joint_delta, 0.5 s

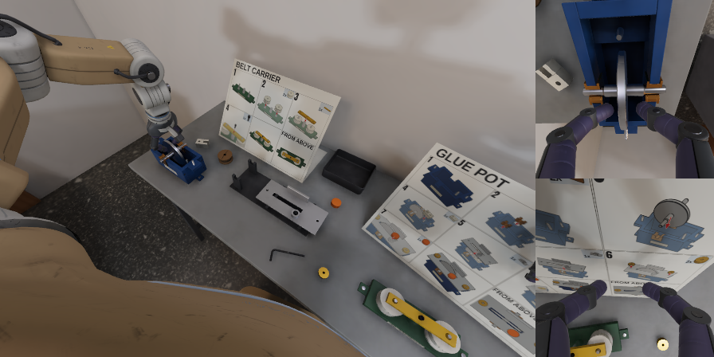R joints -35 126 16 131 -51 -13 -96, 349 -429 1017, 32 -14 -94, -41 -91 0, 39, tips 0 -28 146, 0 28 146. L joints 101 52 -123 78 -69 -8 102, 433 541 948, 11 31 -95, -97 24 -3, 25, tips 0 21 146, 0 -20 147. Torso joints 580. Base. Head 23 53. Camera 86 29 1442, 56 24 -80, 39 -92 0

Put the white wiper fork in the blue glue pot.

R500500500500500500500501t500500499i500500500 L553522526526440521522512t500507500i500493500 B500500500
